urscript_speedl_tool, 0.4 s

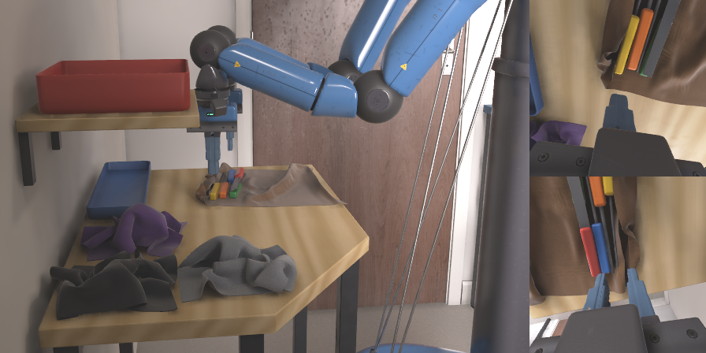R -97 325 1454, 0 100 0, -100 0 -4, 26. L -101 324 1252, 0 100 0, 100 0 4, 0. Base. Camera 402, 0 27 96, 100 0 0

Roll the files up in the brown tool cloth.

speedl(in_tool([0.010, 0.002, 0.006, 0.02, 0.02, 0.02]), a=5) # right
rq_move(75) # right
speedl(in_tool([0.017, 0.000, 0.006, 0.00, 0.02, 0.00]), a=5) # left
rq_move(146) # left
set_base([0.000, 0.000, 0.000])
